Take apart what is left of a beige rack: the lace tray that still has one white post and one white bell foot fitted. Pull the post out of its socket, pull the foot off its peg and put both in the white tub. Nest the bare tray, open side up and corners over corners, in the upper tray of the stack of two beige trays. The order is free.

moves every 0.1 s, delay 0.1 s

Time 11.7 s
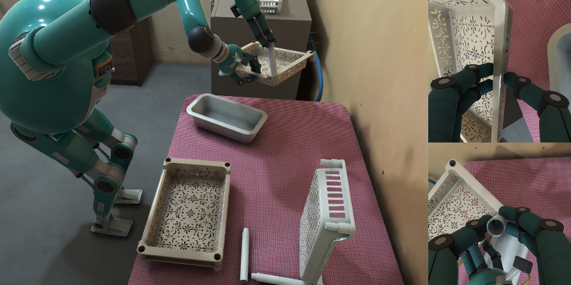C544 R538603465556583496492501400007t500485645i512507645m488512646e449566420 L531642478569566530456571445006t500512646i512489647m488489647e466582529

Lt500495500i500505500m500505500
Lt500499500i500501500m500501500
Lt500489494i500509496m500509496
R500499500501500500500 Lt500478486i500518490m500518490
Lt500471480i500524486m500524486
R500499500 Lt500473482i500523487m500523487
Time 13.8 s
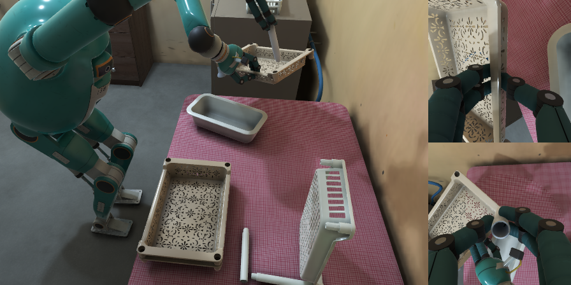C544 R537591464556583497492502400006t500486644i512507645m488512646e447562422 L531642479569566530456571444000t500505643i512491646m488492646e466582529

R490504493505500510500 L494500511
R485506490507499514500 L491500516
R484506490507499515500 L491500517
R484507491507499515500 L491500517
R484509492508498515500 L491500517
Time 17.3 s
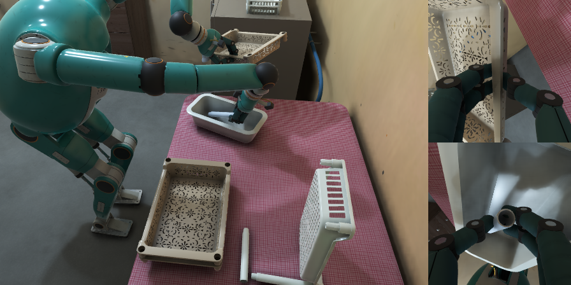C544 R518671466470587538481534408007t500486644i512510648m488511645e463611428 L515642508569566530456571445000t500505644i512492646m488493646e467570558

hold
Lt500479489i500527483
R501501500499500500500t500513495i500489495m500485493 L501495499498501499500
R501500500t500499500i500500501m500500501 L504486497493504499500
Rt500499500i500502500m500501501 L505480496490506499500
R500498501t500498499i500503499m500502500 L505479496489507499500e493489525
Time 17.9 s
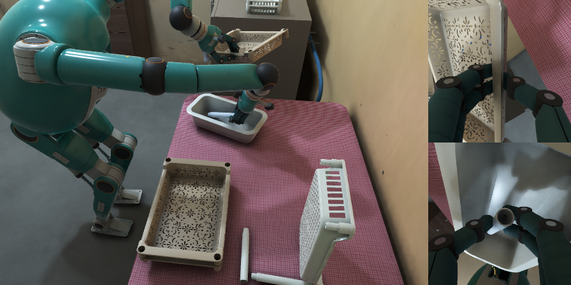C544 R518671466469588537481533408012t500483644i512512649m488513646e463611429 L517636507571568518453565440000t500506644i512492646m488493646e466568564

R500498500t500497500i500503499m500503500 L505479495489507499500
R501498500t500492500i500511499m500508500 L506479495489507499500
R501490500t500481501i500522498m500519501 L506479496489507499500
R500475501t500485501i500517499m500516501 L506479496489507499500
R500468501504500497500t500493501i500510500m500511501 L505479496489507499500
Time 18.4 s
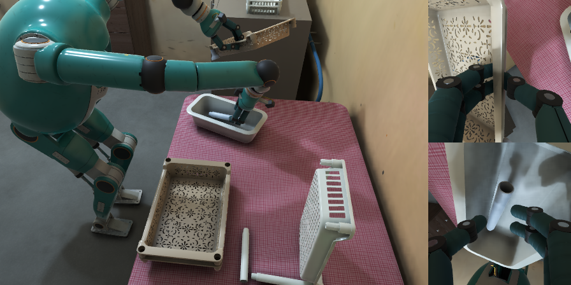C544 R518665466470588537481533407042t500468645i512529647m488527646e463608428 L520626504573568496447553434000t500506644i512492646m488493646e463566577

R500473501509500494500i500502500 L505480495489507499500
R500482502513499492500m500501500e492492469 L505481495489507499500
R500491503515499492500e490499470 L505483496489507499500
R500494503516500491500 L504484496488507499500
R501495503516500491500 L504485496489507499500
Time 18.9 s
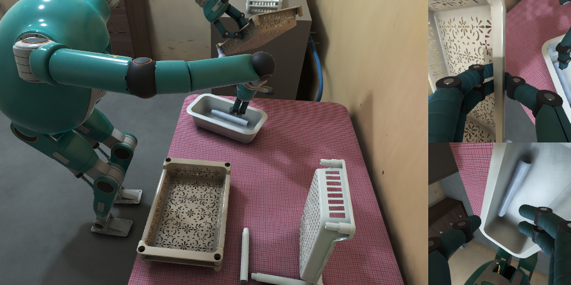C544 R518656468483579559489558419045t500468646i512531647m488531647e458606412 L523615501572563470438538431000t500506644i512492646m488493646e460568589

R501496502515500491500 L503486495489507499500
R501497503515499491500 L503488495489507499500
R500496503516499491500 L503489495489507499500
R500496502516500491500 L503489496489507498500e496506513
R500496501515500491500 L502491496488507498500e496507514
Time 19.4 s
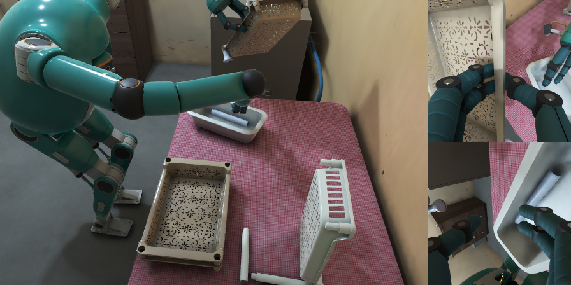C544 R519653470493562578500578438045t500468646i512531647m488531647e452613401 L524608498568554450431526433000t500506644i512492646m488494646e458571597

R500496502515499491500 L500493496488507499500
R501496502515499491500 L500494496489507499500
R500497502516499492500 L501495495489507499500
R500497501516500492500 L501495495489507499500
R500497501515500491500 L500496496489507499500i500528483m500523486
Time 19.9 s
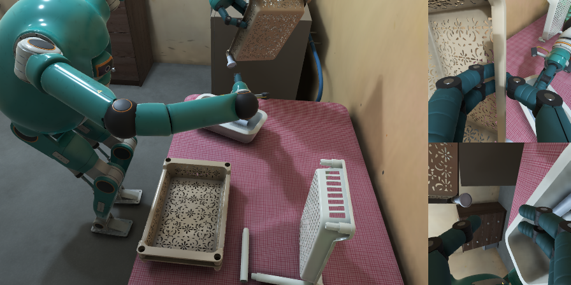C544 R519651471500538593514592463045t500468646i512531647m488531647e447623396 L524605495561540432422513438000t500506644i512492646m488494646e457577603

R500496501515499491500 L500496496488507499500
R500497501516499491500 L500496496488507499500
R500497501516500491500 L500497495489507498500
R500497501515500491500 L500497495489507498500
R500497501515499491500 L499497495489507499500
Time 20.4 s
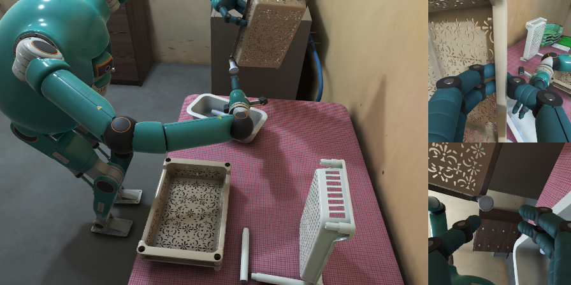C544 R520648472504506600532594493045t500468646i512531647m488531647e445635397 L524602492551520416414502448000t500506644i512492646m488494646e458585606

R500497502515499491500 L500496495488507499500
R500498501512500494500 L500497496491505499500
R500499500506500497500
L500499500499501499500
L500500500
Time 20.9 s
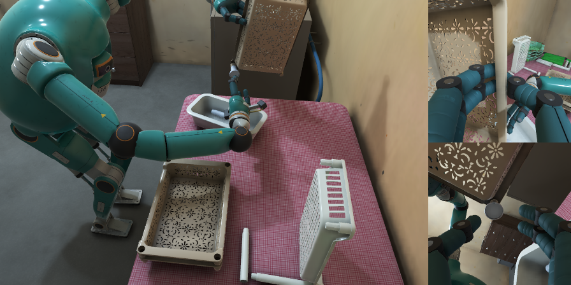C544 R520646472503492600539592506045t500468646i512531647m488531647e444641401 L523601490546511412411497454000t500506644i512492646m488494646e459591607

hold
R498498509500498502500
R494493525501494505500
R493491533501493506500
R495493531500495504500e508496509
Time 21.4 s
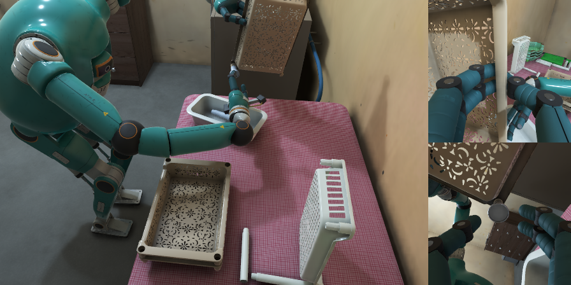C544 R517644481497491600534594510045t500468646i512531647m488531647e447641405 L523601490546511412411498454000t500506644i512492646m488494646e459591607

R497496527500498502500e506497507
R499497525
R499498519
R499500509
hold
